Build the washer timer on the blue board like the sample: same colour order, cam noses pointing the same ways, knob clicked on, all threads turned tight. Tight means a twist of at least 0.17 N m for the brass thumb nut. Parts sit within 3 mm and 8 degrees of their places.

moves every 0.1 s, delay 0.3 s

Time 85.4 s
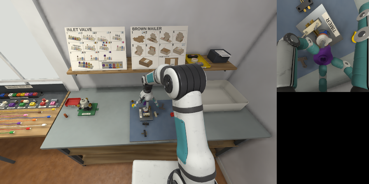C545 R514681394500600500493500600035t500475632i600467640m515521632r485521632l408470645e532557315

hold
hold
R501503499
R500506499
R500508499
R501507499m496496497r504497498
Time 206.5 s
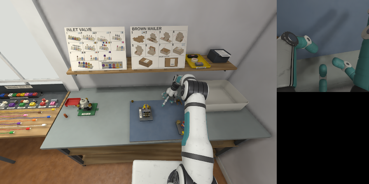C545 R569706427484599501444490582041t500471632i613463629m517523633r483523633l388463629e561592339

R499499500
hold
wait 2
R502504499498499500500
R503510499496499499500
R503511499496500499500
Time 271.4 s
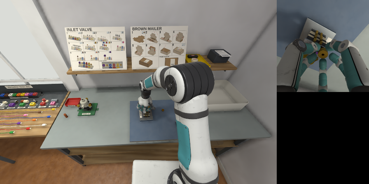C545 R510682381500600500404500528029t500477647i521493647m513518647r487518647l479493647e531552307

R501499499500448501500
R501499499501448500500
R501499499501448500500
R501499498500449500500
R501499499500449500500
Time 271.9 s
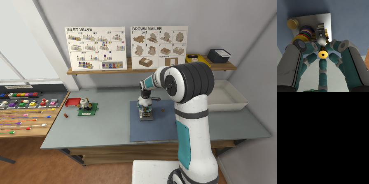C545 R510682381500600500429500430029t500477647i521493647m513518647r487518647l479493647e531552307

R501499499500455500500
R501499499500474500500
R501499499500491500500
hold
hold
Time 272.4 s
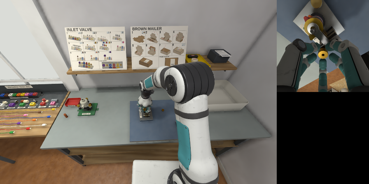C545 R510682381500600500503500400029t500477647i521493647m513518647r487518647l479493647e531552307

Rt500502500i497501500m498497500r502498500l503501500
R501500498t500505500i495502500m496495500r503496500l506502500
R501501498i495502500r503495500
R501501499t500505500i494502499m496495499r503495499l506502499
Rt500501500i494502499m499499499r503495499l502501499
Rt500503498i494501497m496494496r503495497l507502496
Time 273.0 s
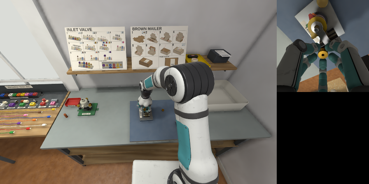C545 R510682381500600500511500401025t500479647i519494647m512516647r488516647l481494647e531552307

Rt500510494i486504491m490486490r509487491l516505490
R501500499500504500500t500517490i478507484m485479484r514481484l524508484
R501499499500522500500t500517490i476508483m484478483r515479483l525509483
R501499499500542500500r514480484
R501498499500552500500m486479484
R501498499500554500500m486478484
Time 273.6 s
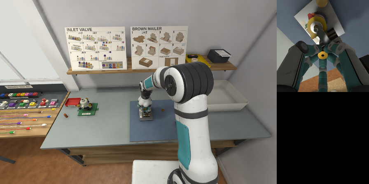C545 R510683381500600500509500400017t500483646i515495646m509513646r491513646l485494646e531552308

R501499499501554500500
R501498499501554500500
R501498499500553500500
R501499499500553500500
R501499499500554500500
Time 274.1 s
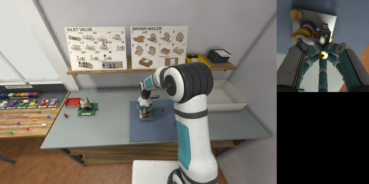C545 R510683381500600500428500431016t500483646i515495646m509513646r492513646l485495646e531552308

R501498499500554500500
R501498499500554500500m487478483l523510484
R501499499500554500500
R501499498500554500500
R501498498500554500500
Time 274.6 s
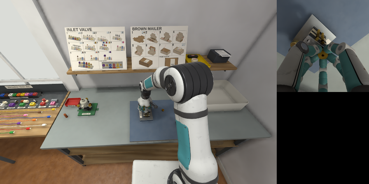C545 R510683381500600500403500523016t500483646i515495646m509513646r492513646l485495646e531552308

R501498498500553500500
R501499499500553500500r512479484
R501499499500554500500
R501498498500554500500
R501498499500554500500
